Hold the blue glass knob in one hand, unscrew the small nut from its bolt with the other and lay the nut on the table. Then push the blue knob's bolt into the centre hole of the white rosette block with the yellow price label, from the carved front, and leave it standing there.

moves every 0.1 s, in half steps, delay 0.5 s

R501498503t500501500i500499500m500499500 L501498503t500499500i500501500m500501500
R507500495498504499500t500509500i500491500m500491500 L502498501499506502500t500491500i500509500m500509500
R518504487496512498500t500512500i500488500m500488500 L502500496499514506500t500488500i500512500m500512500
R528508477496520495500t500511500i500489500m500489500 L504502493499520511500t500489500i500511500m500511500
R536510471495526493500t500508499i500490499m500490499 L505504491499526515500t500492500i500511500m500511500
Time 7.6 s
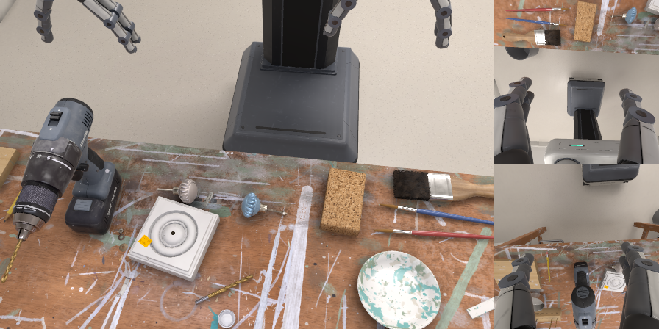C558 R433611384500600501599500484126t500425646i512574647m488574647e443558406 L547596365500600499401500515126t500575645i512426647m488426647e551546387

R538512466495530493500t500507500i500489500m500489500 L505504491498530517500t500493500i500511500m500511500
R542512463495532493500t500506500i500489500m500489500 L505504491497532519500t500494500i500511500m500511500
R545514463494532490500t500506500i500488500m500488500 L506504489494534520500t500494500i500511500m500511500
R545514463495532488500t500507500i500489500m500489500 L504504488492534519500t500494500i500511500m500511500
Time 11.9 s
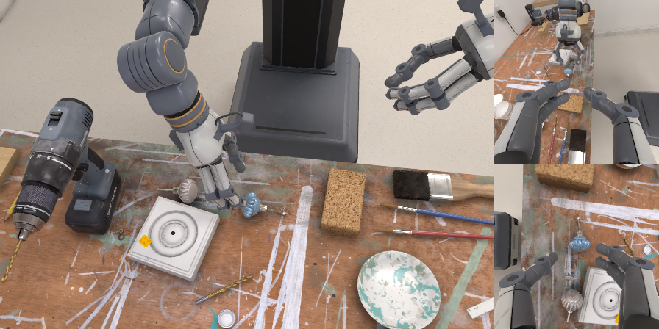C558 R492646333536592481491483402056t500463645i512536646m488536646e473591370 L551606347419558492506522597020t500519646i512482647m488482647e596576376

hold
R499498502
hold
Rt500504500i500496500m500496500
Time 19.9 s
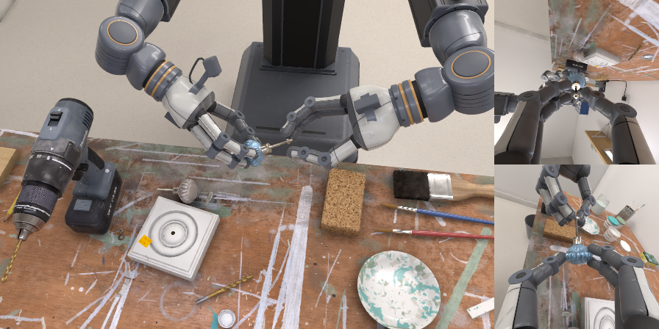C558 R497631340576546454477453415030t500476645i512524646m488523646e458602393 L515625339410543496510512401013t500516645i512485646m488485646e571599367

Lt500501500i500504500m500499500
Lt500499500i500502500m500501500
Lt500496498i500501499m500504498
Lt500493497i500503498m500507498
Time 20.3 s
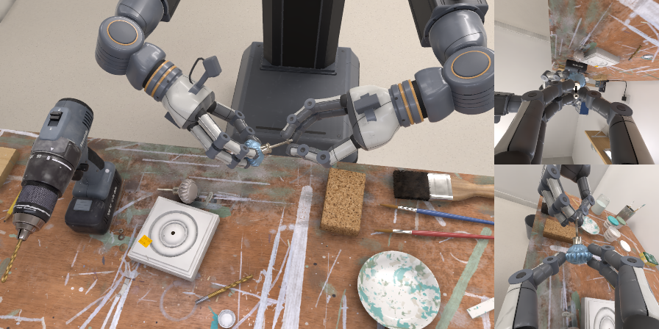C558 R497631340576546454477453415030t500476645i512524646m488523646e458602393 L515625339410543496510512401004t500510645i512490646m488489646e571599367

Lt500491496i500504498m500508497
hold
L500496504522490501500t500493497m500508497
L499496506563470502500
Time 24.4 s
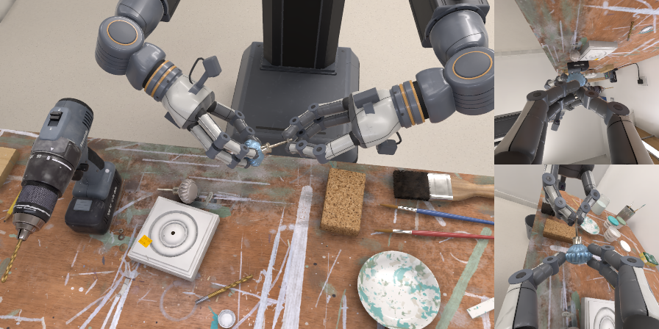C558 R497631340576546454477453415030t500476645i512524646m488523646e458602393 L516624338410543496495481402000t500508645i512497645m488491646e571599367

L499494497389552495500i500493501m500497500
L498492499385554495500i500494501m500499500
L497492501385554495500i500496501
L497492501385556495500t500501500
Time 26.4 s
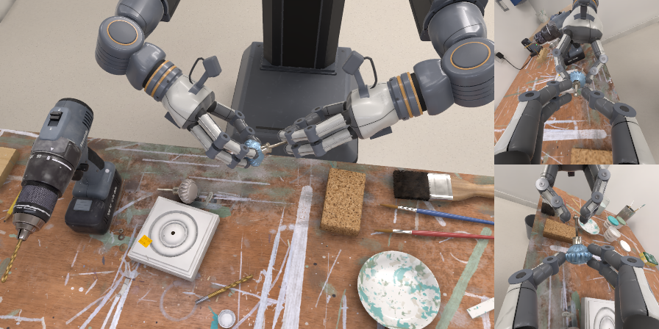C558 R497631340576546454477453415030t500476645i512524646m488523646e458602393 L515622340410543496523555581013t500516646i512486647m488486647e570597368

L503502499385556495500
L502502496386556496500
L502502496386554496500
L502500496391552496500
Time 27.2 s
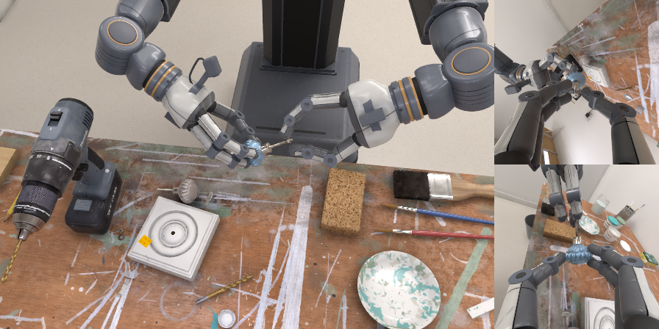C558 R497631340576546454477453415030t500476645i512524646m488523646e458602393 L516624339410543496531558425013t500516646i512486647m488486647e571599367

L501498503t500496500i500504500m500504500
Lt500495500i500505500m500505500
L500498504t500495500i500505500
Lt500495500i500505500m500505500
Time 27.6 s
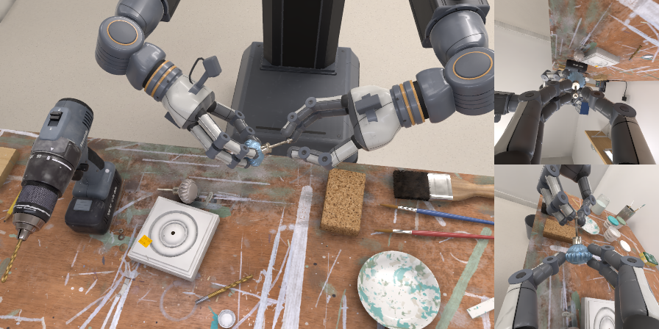C558 R497631340576546454477453415030t500476645i512524646m488523646e458602393 L516624339410543496510512401013t500516646i512486647m488486647e571599367

Lt500495500i500505500m500505500
Lt500500499i500505500m500501500
Lt500497498i500501499m500503498
Lt500494497i500502498m500505497
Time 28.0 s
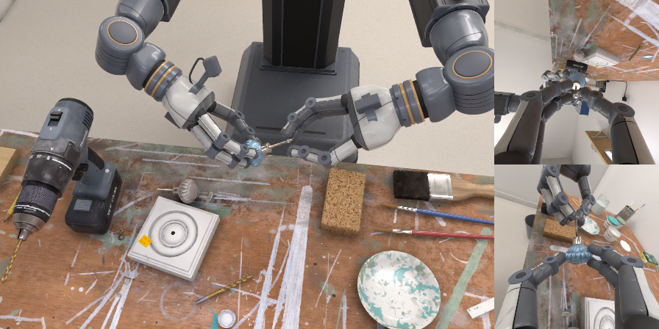C558 R497631340576546454477453415030t500476645i512524646m488523646e458602393 L516624339410544496510512401008t500513646i512488647m488488647e571599367

Lt500491496i500504497m500507496
Lt500492497m500507497
L499498502506496501500
L500496504542480502500m500508497
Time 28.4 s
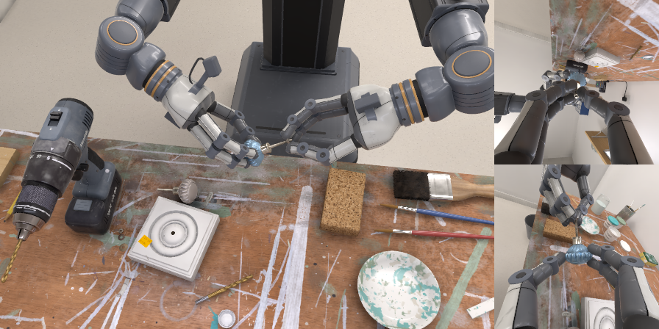C558 R497631340576546454477453415030t500476645i512524646m488523646e458602393 L516625339410544496510512401000t500509646i512494647m488491647e571599367

L499496506580462504500
L499494506602450504500
L499494506609448504500
L499492506609448504500
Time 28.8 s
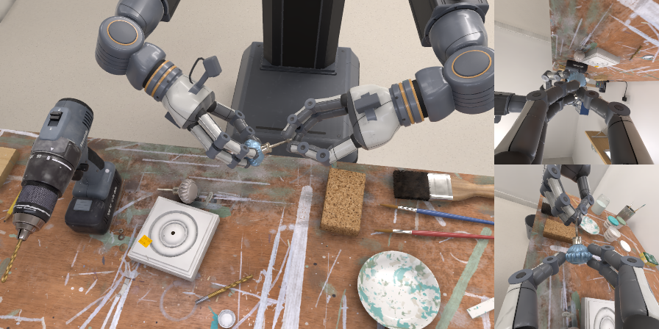C558 R497631340576546454477453415030t500476645i512524646m488523646e458602393 L516625339410544496510512401000t500508645i512497644m488491646e571599367

L498492504609448504500
L498490504609448504500
L497490501609448504500
L498492499608448505500
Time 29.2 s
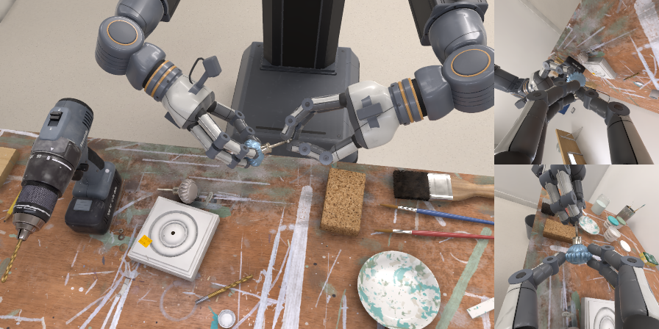C558 R497631340576546454477453415030t500476645i512524646m488523646e458602393 L515624340410543496530554421000t500507645i512497644m488490646e571599368

L498492499608448505500
L499492497609448504500
L499492497609448504500
L500494496609448504500
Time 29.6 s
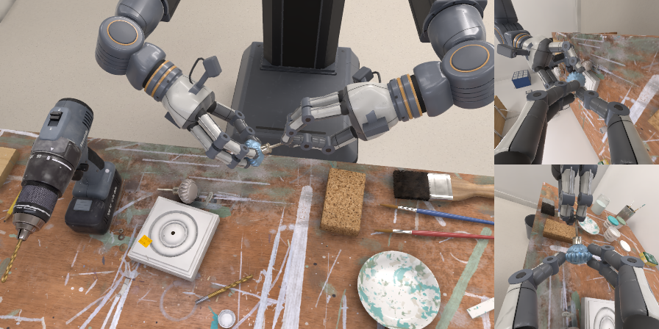C558 R497631340576546454477453415030t500476645i512524646m488523646e458602393 L515623340410543496544590495000t500507645i512497644m488490647e571598368

L500496496609448504500
L500498496609448504500
L502498496609448504500
L502500496608448505500
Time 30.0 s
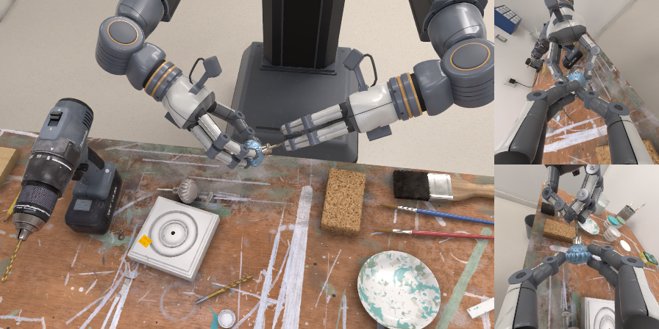C558 R497631340576546454477453415030t500476645i512524646m488523646e458602393 L515622340410543496528565571000t500507645i512497644m488490646e570597368

L504500497607448503500
L504502497607448503500
L503502499609448504500
L503502499609446504500
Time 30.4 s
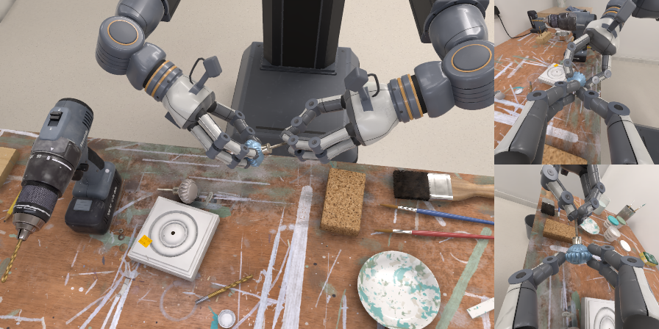C558 R497631340575547454477453415030t500476645i512524646m488523646e458602393 L514622339410543496494495600000t500507645i512497644m488490646e570597366

L504502502609448504500
L503502504609448504500
L503504504609448504500
L503502506609448504500
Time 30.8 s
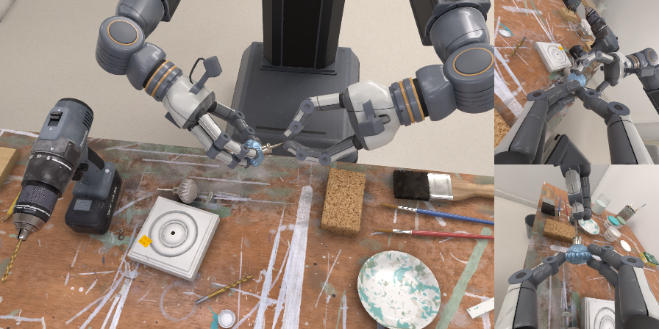C558 R497631340576547454477453415030t500476645i512524646m488522646e458602393 L515622338410543496463430561000t500507645i512497644m488490646e570597365

L503502506609448504500
L502500508609448504500
L501500507600452503500
L502498505564468502500
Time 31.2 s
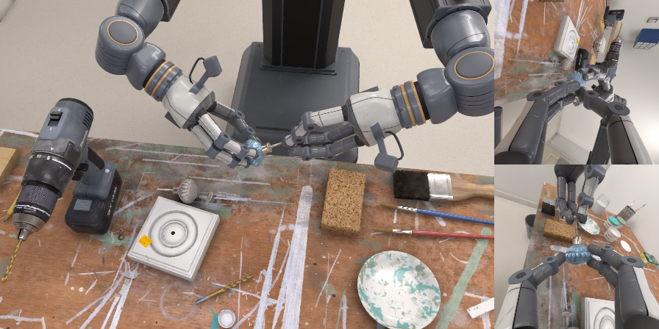C558 R497631340576547454477453415030t500476645i512524646m488522646e458602393 L515623337410543496458411480000t500507645i512497644m488491646e571598365

L501498503527486501500
hold
hold
Lt500496498m500507497
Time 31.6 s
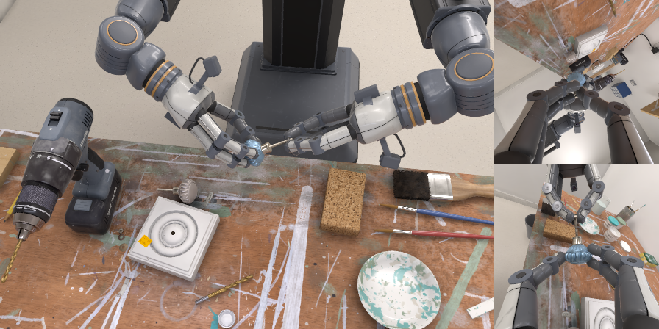C558 R497631340576546454477453415030t500476645i512524646m488522646e458602393 L516624338410543496481454413000t500508645i512497644m488491646e571599366

L501496503497502501500t500499499i500501500m500502499
L499496502487506500500t500501500i500499500m500499500
L500496500471514498500t500502500i500497500m500498500
L498496499437530498500t500503500i500496500m500497500
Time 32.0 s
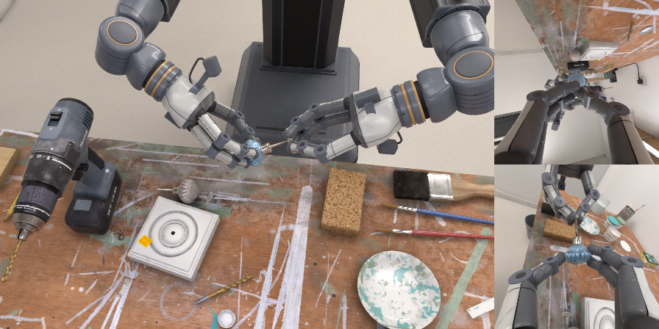C558 R497631340576546454477453415030t500476645i512524646m488522646e458602393 L516624338410543496495481402000t500507645i512497644m488491646e571599367

L499494497406546498500t500504500i500495500m500496500
L499494497389552495500t500505500i500493501m500496500
L499492497385554495500i500493502m500498500
L497492501385554495500
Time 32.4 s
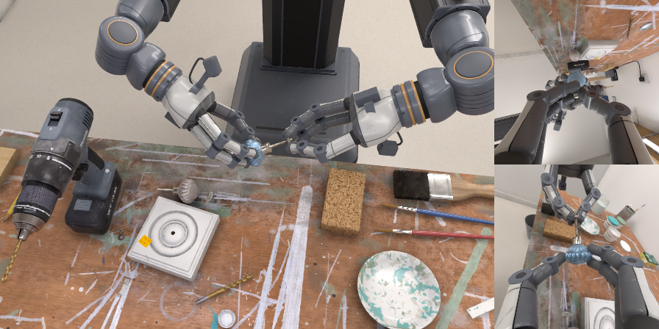C558 R497631340576546454477453415030t500476645i512524646m488522646e458602393 L516624338410543496493475404000t500509645i512497644m488490647e571599367

L497490501385556495500i500496501
L496490503385556495500i500498501
L498492504385556495500
L497492505386554496500
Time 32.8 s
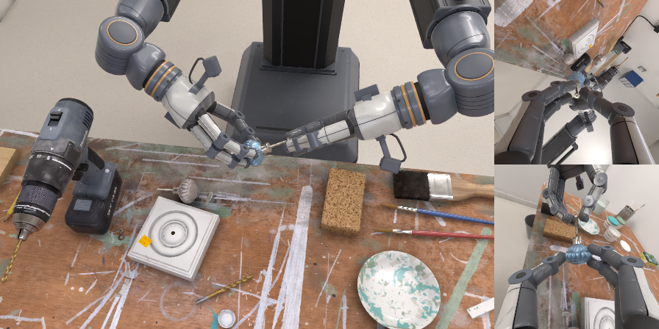C558 R497631340576546454477453415030t500476645i512524646m488522646e458602393 L516624337410543496466424444009t500514645i512491645m488486647e571599366

L499492506386554498500
L499494506384556497500
L501496507385556495500
L500496509385554495500
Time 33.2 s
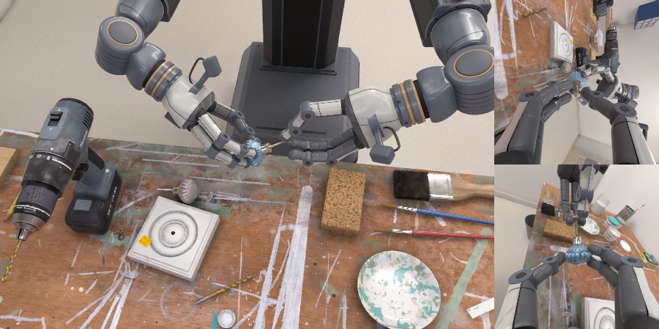C558 R497631340576546454477453415030t500476645i512524646m488522646e458602393 L515623337410544496457415530012t500515645i512486646m488486647e571597365

L500496509386554496500
L501498507385554495500
L502500505385556495500
L501502507385556495500
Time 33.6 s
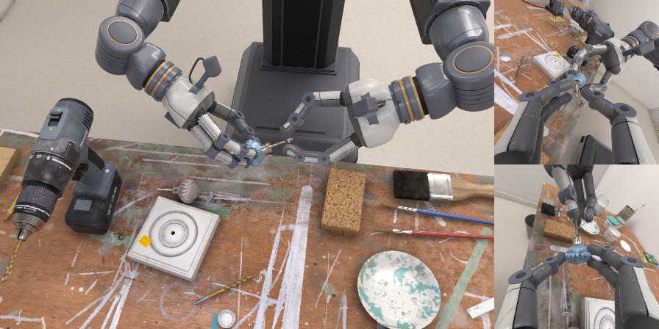C558 R497631340576546454477453415030t500476645i512524646m488522646e458602393 L515622338410543496481469593013t500515645i512486647m488486647e570597366

L502502505386556496500
L502502505385554495500
L505502503385554495500
L504504502385556495500
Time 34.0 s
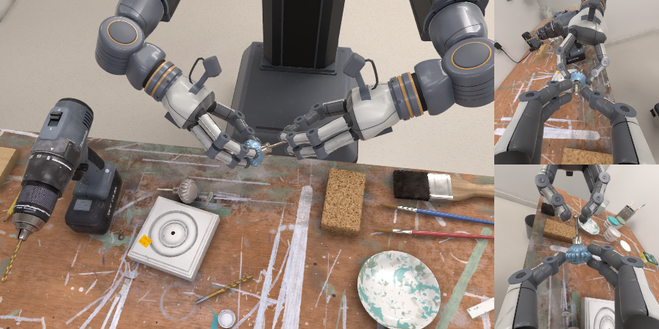C558 R497631340576546454477453415030t500476645i512524646m488522646e458602393 L515622339410543495518547587013t500515645i512486647m488486647e570597368

L503504499385556495500
L503502499385556495500
L503500499386554496500
L502500496386554496500
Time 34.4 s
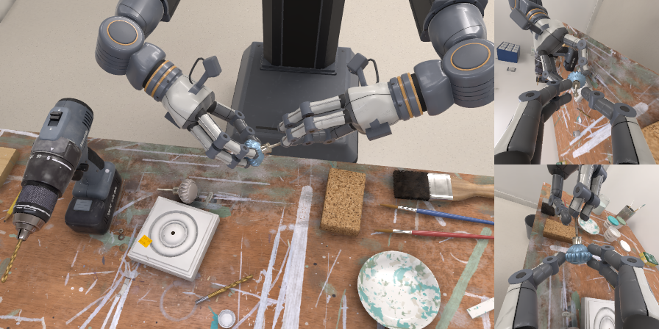C558 R497631340576546454477453415030t500476645i512524646m488522646e458602393 L515623340410543495542589515013t500515645i512486647m488486647e571598368

L502500496391552496500
L501498498428534498500
L502498501471514498500
hold
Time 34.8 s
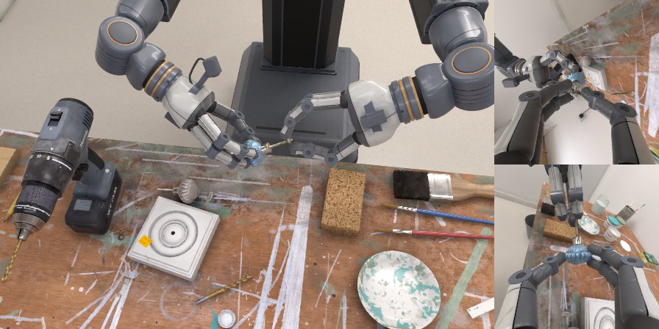C558 R497631340576546454477453415030t500476645i512524646m488522646e458602393 L516624340410543496534565433013t500515645i512486647m488486647e571599368

hold
L499496502t500497500i500505500m500504500
L497496501t500496500m500505500
Rt500528489m500473487 Li500505500m500505500
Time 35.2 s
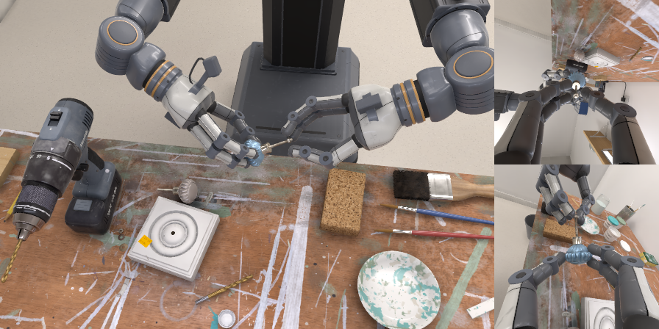C558 R497631340576546454477453415030t500476645i512524646m488522646e458602393 L516624339410543496510512401013t500515645i512486647m488486647e571599367

L499496502506496501500t500496501i500506500m500505500
L500496504542480502500t500496501i500506500m500501500
L501496507580460502500t500495500m500499500
L498494508603450503500t500498499i500501499m500503499
L498494508608448505500t500496497i500502498m500507497
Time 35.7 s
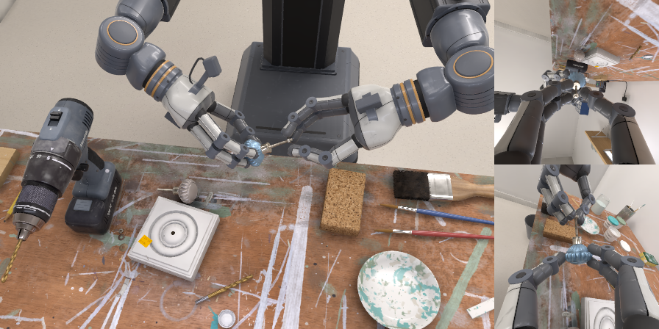C558 R497631340576546454477453415030t500476645i512524646m488522646e458602393 L516624339410543496510512401008t500513645i512489647m488488647e571599367

L497492505608448505500t500494496i500504497m500510496
L498492504609448504500t500493497i500505498
L498490504609448504500
L499492502609448504500
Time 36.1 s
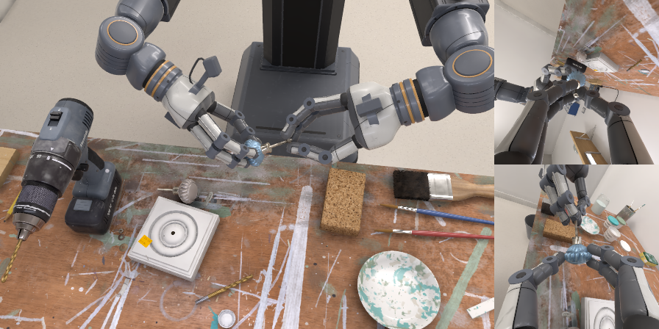C558 R497631340576546454477453415030t500475645i512523646m488522646e458602393 L516624339410543496523538411000t500509646i512495647m488489647e571599367

L498492499608448505500
L498492499608448505500m500509497
L499492497609448504500
L499492497609448504500
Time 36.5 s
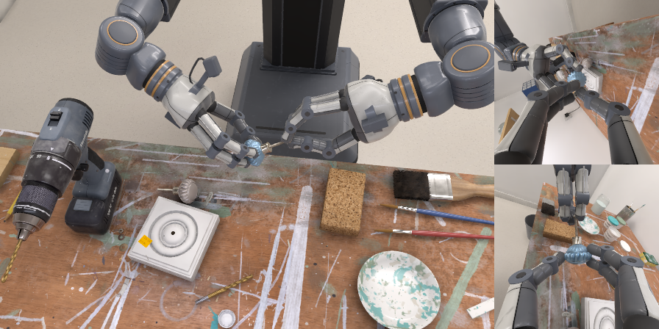C558 R497631340576546454477453415030t500475645i512523645m488522646e458602393 L515623340410543496543586474000t500508645i512498645m488491647e571598368

L500494496609448504500
L500496496608448505500
L500496496608448505500
L502498496609448504500
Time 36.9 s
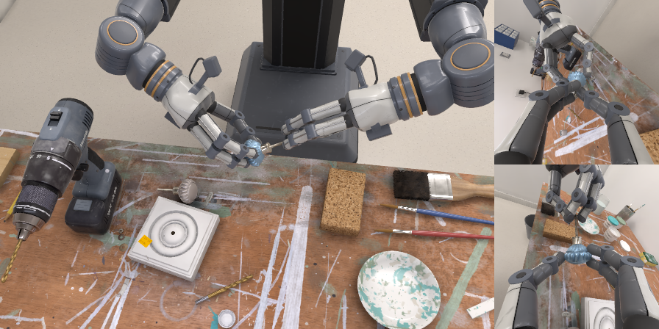C558 R497631340576546454477453415030t500475645i512523646m488522645e458602393 L515622340410543496534576555000t500508645i512498645m488491647e570597368

Rt500530487i500477491m500474488 L502498496609448504500
L502500496609448504500
L504502497609448504500
L504502497609448504500
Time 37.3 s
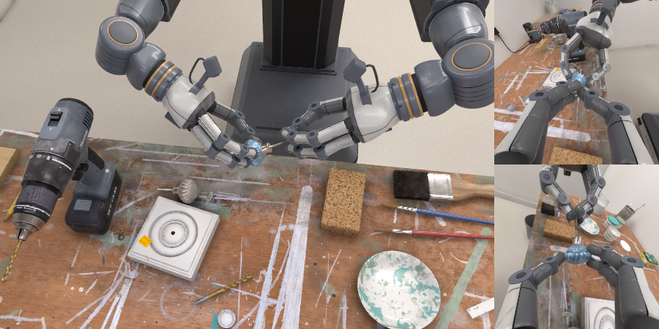C558 R497631340576546454477453415031t500475645i512523646m488522645e458602393 L514621339410543496503514599000t500508645i512498645m488492647e570597367

L503502499607448503500
L504502502607448503500
L504502502609448504500
L503502504609448504500
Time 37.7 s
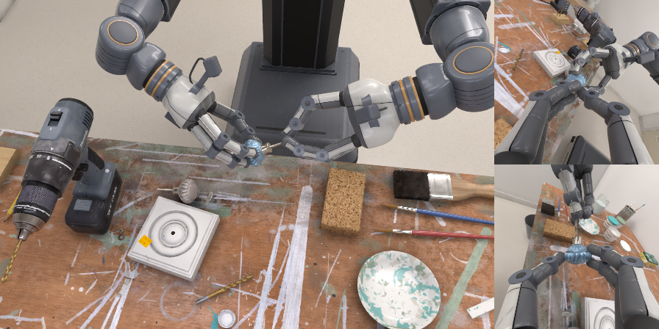C558 R497631340576546454477453415030t500475645i512523646m488522645e458602393 L515622338410543496469443576000t500508645i512498645m488492647e570597366

L503502504609448504500
L503502506609448504500
L503500506609448504500
L502500508600450503500
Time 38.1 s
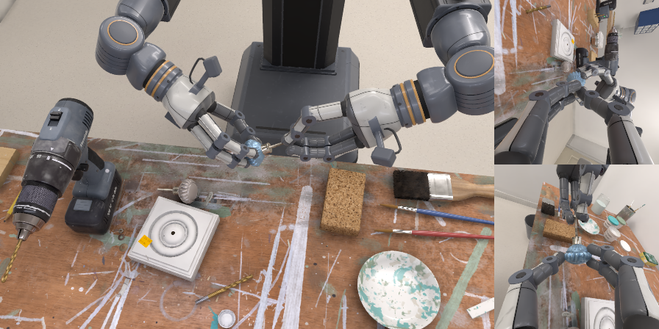C558 R497631340576547454477453415030t500475645i512523646m488522645e458602393 L515623337410543496456410502000t500508645i512498645m488492647e571598365

L502498505564468502500
L500498504527486501500t500492497
hold
hold
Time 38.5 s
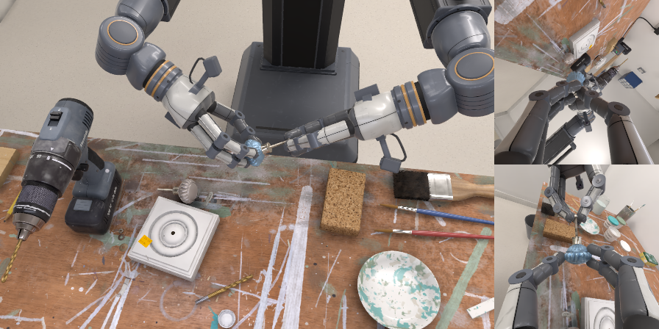C558 R497631340576546454477453415030t500475645i512523646m488522645e458602393 L516624338410543496473438426000t500508645i512498645m488492647e571599366

Lt500494497m500507497
L502496501497502501500t500498499i500501500m500502499
L500496500487506500500t500501500i500499500m500499500
L500498500471514498500t500502500i500498500m500498500
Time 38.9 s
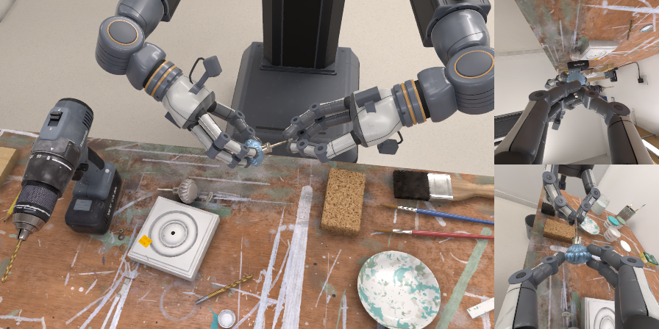C558 R497631340576546454477453415030t500475645i512523646m488522645e458602393 L516624338410543496495480402000t500508645i512498645m488491647e571599367

L500496500438530497500t500503500i500496500m500497500
L499494497406546498500t500504500i500495500m500496500
L499492497388554497500t500506500i500491501m500495500
L498492499385554495500t500504500i500491501m500497500
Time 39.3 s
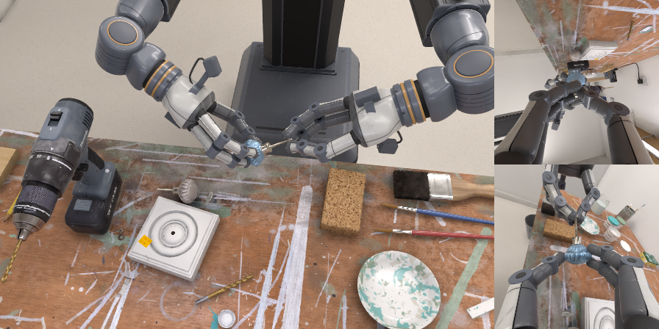C558 R497631340576546454477453415030t500475645i512523646m488522646e458602393 L516624338410543496495480402000t500508645i512498645m488491647e571599367

L498492499385554495500
L497492501385554495500i500496501
L497492501385556495500
L496490503385556495500
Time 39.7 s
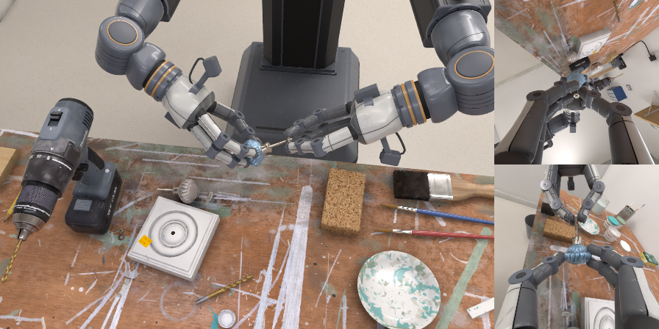C558 R497631340576546454477453415030t500475645i512523646m488522646e458602393 L516624338410543496477444420003t500512646i512495645m488488647e571599366

L497492505386556496500m500501499
L498492508386554496500
L498494508384554497500
L499494506384556497500
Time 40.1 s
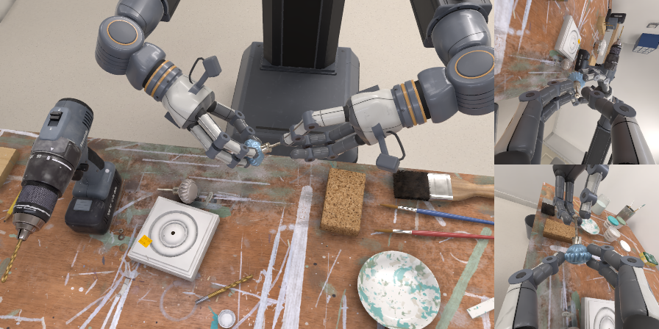C558 R497631340576546454477453415030t500475645i512523646m488522646e458602393 L516623337410543496457410497013t500516646i512487646m488485647e571598365

L501496507385556495500
L501498507385554495500
L502500510386554496500
L501500507386556496500
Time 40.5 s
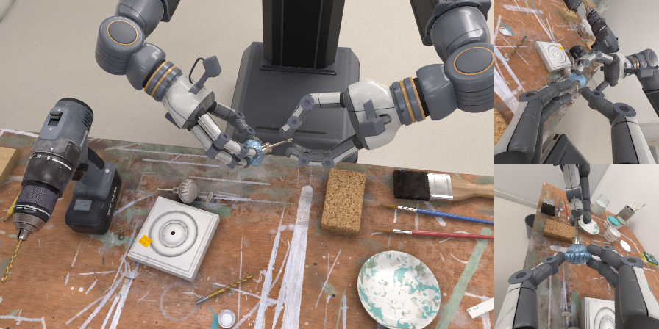C558 R497631340576546454477453415030t500475645i512523646m488522646e458602393 L515622338410544496469442576013t500516646i512486647m488486646e570597366

L502500505385556495500
L502502505385554495500
L503502506385554495500
L504502505385556495500
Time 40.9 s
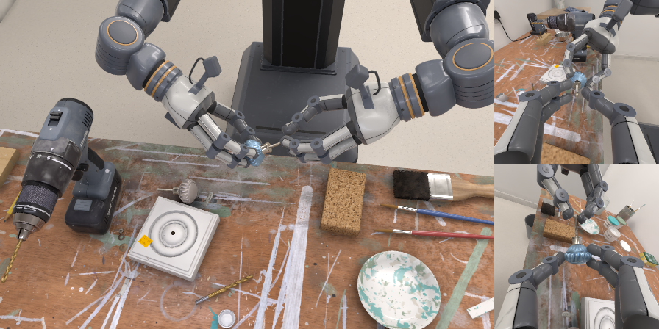C558 R497631340576546454477453415030t500475645i512523646m488522646e458602393 L515621339410543496504519598013t500516646i512486647m488486646e570597367

L504502502385556495500
L503504499385556495500
L503502499385554495500
L504502497385554495500
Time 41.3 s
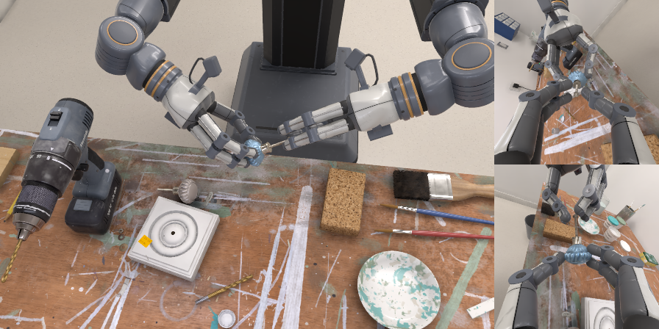C558 R497631340576546454477453415030t500475645i512523646m488522646e458602393 L515622340410543496536580547013t500516646i512486647m488486646e571597368

L502500496386554496500
L500500496394552496500
L501498498429534496500
L501498503469514499500
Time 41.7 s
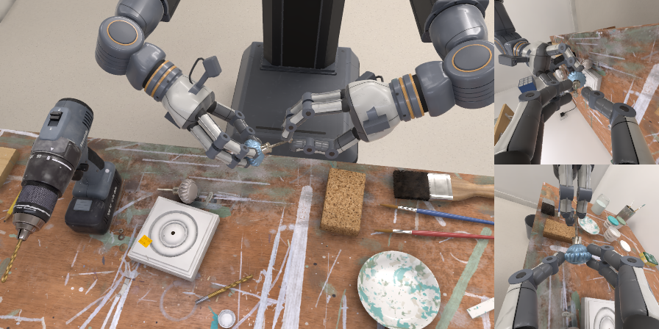C558 R497631340576546454477453415030t500475645i512523646m488522646e458602393 L516623340410543496541582461013t500516646i512486647m488486646e571598368

Ri500477492 L501496503
L499496502500500500500
Lt500495500i500504500m500503500
L499498502i500505500m500504500
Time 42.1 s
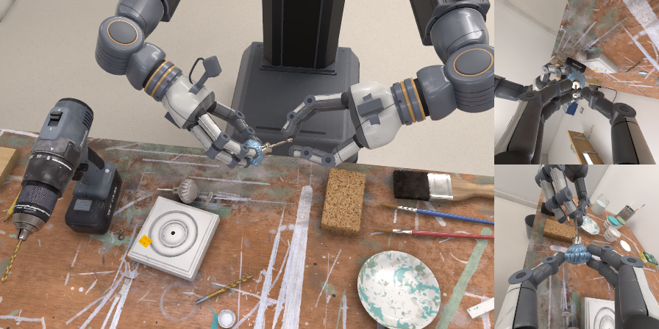C558 R497631340576546454477453415030t500475645i512523646m488522646e458602393 L516624339410543496516525404013t500516646i512486647m488486646e571599367

Lt500495500i500505500
Lt500495500i500505500m500504500
Lt500495500i500505500m500499500
Lt500499500i500501500m500501500
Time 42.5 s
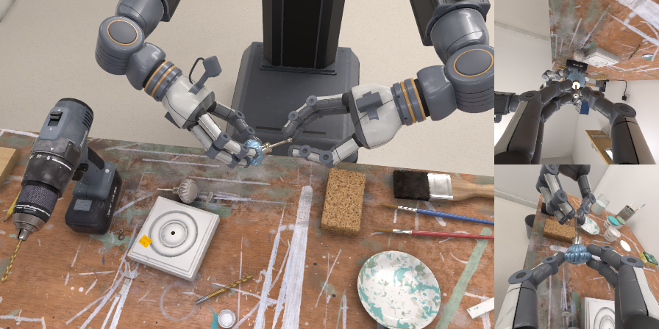C558 R497631340576546454477453415030t500475645i512523646m488522646e458602393 L516624339410543496510511401013t500516646i512486647m488486646e571599367

Lt500497498i500502499m500503499
Lt500495497i500503498m500507498
Lt500492496i500505497m500507497
Lt500494497m500507497
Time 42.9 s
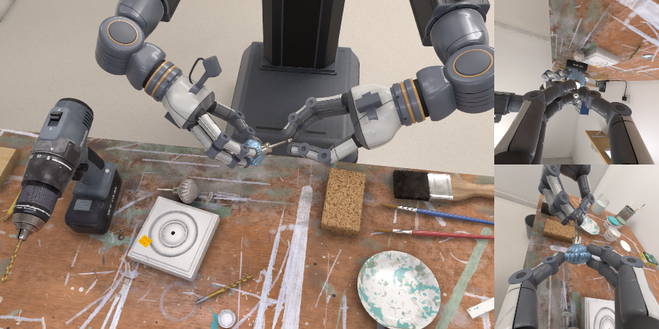C558 R497631340576546454477453415030t500475645i512523646m488522646e458602393 L516624339410543496510511401003t500510646i512491647m488489647e571599367

L499498502506496501500t500493497i500503499m500508497
L501496503542480502500
L500496504582462503500
L499494506605450503500
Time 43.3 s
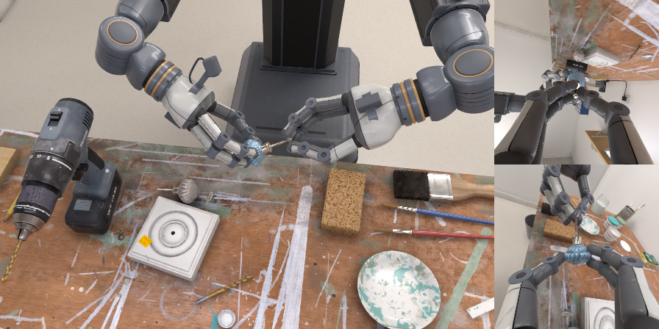C558 R497631340576546454477453415030t500475645i512523646m488522646e458602393 L516624339410543496510511401000t500508645i512494646m488490647e571599367

L498492508609448504500
L499492506609448504500
L498492504608448505500
L498492504608448505500
